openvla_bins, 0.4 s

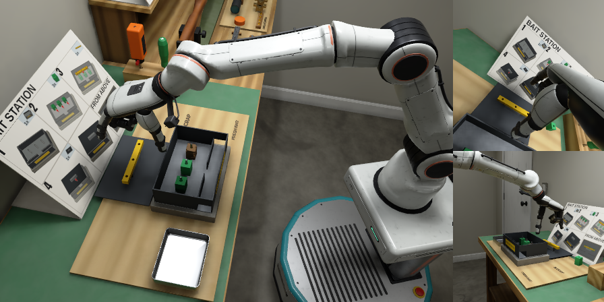R -242 -27 916, -15 61 78, -98 -20 -3, 95, tips 21 -13 176, 22 145 177, 9 62 106, -14 57 94, -30 55 84. Base. Camera 852, 6 -62 -78

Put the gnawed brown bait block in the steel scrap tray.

167 120 129 127 131 129 116 128 140 127 128 114 128 128 128 128 128 128 128 128 128 128 128 128 128
